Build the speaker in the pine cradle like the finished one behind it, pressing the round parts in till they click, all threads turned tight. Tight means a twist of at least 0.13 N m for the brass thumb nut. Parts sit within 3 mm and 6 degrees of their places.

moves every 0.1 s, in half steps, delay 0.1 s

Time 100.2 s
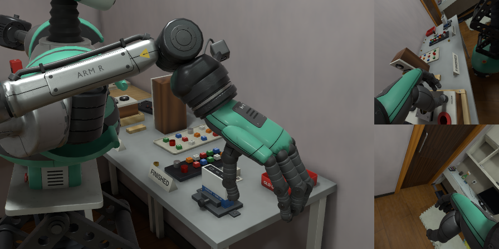C522 R526573370500600500591500459060t515509624i521584625m504584625r488585622l473587609e424543354 L416628634499600500411500546024t515473625i524434626m506434626r490460566l479461560e372553573

L499494498t500500499
hold
hold
hold
L500506500t500498500i500504500m500502500
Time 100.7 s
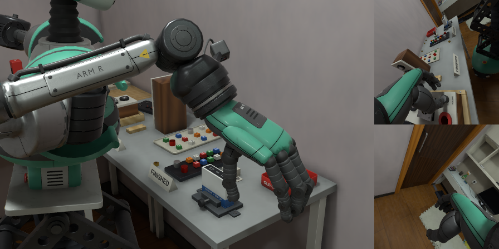C522 R526573369500600500591500459060t515509624i521584625m504584625r488585622l473587609e424543354 L416627634500600500411500546027t515474624i524432626m506432626r490460566l479461560e372552573

L500510500t500495500i500507499m500506499
Li500507499
L503502501t500496500m500505500
L503506501t500501500i499500500m500499500
L500512500t500496499i500502500m500501500r500500499l500500499
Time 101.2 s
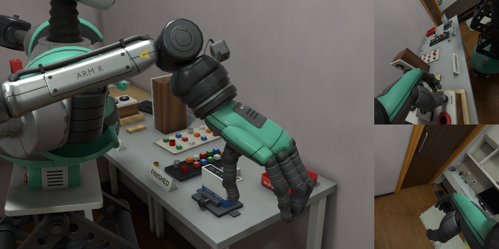C522 R526573369500600500591500459060t515509624i521584625m504584625r488585622l473587609e424543354 L416628634500600500411500546016t515469624i524439625m506438625r490460566l479461560e372553573

L500516500t500499500i500501500l501500500
L500516500t500498500i500501500
L500522500t500494499i500502499m500503499r500499498l500500499
L501526502t501490497i499504498m500505498r500500497l500500497
L501532502t501489497i499504498m500505498r500500497l501500497
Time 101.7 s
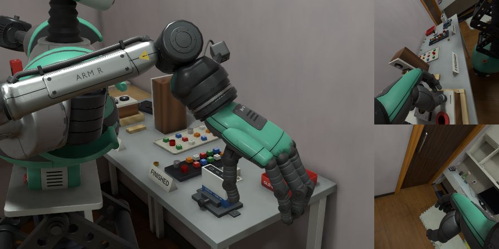C522 R526573368500600500591500459060t515509624i521584625m504584625r488585622l473587609e424543354 L415630634500600501411499545010t515466623i523441625m506440624r490460565l479461559e372554574

L503536501t501492498r500500497l501499497
L506536498i500501500r500500497l501499497
L508532497r500500497
L508516497r500500497l500500498
L507498500
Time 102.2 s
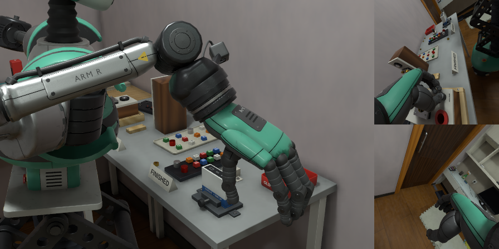C522 R525573368500600500591500459060t515509624i521584625m504584625r488585622l473587609e424543354 L415630634499600501411498545003t515463622i523444623m506444623r490460560l479460554e372554574

L506486501t501498500i500497501m500497501r500499500l499500500
L502476499t500508502i501492502m500492502r500500503l501501502
L499478496t499515503i501489502m500489502r500501504l500501505e498488497
Li501491501
Lt500508501r500500502
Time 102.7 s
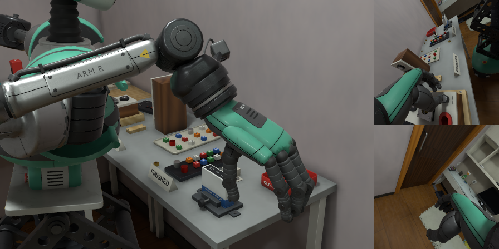C522 R526573369500600500591500459060t515509624i521584625m504584625r488585622l473587609e424543354 L416627633500600500411500546018t515469624i524435625m506435625r490460562l479461557e372552573

Lm500498500r500500502l500500502
hold
Lr500500502
L497500502
L492500506
